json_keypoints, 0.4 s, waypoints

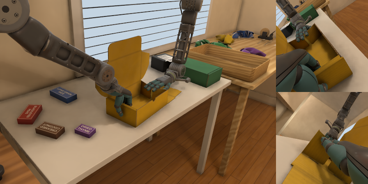R 88 -144 732, -2 61 -79, -4 79 61, 29, tips 55 104 74, 27 143 97, 4 153 102, -18 145 97. L 76 116 777, -1 5 -100, -5 100 5, 4, tips 16 -40 121, 22 -58 123, 4 -59 123, -13 -60 120. Base. Camera -450 680 1271, 56 -69 -46, -77 -64 4
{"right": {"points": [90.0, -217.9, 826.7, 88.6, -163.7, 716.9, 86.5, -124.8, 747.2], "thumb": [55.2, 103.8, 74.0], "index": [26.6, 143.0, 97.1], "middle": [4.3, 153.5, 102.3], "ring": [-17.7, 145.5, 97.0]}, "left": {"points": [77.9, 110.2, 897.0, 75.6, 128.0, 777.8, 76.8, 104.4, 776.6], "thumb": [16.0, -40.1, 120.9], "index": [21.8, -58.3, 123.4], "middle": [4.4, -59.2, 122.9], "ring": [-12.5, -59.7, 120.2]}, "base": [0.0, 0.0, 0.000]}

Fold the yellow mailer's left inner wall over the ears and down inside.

{"right": {"points": [90.0, -217.7, 821.2, 88.7, -161.7, 713.6, 87.1, -132.9, 734.5], "thumb": [54.9, 104.0, 74.1], "index": [29.6, 134.0, 107.1], "middle": [4.4, 153.4, 102.4], "ring": [-21.2, 140.7, 102.0]}, "left": {"points": [77.1, 114.0, 893.8, 75.0, 131.9, 774.7, 76.0, 111.4, 773.4], "thumb": [18.2, -65.3, 108.6], "index": [20.3, -39.1, 115.6], "middle": [4.6, -50.0, 120.0], "ring": [-12.4, -57.8, 119.5]}, "base": [0.0, -0.1, 0.000]}
